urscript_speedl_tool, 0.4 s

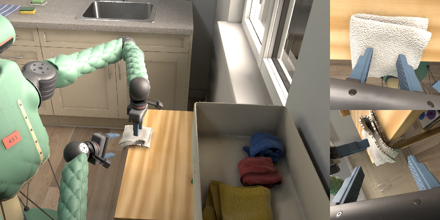R -182 884 1045, 50 44 75, -25 90 -37, 74. L -93 888 1153, -4 100 0, -25 -1 -97, 40. Camera 933, 1 56 83, 100 -3 0

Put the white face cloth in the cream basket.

speedl(in_tool([0.000, 0.000, 0.000, 0.00, 0.00, 0.00]), a=5) # right
rq_move(84) # right
speedl(in_tool([0.097, -0.030, -0.065, 0.01, 0.03, 0.69]), a=5) # left
rq_move(169) # left
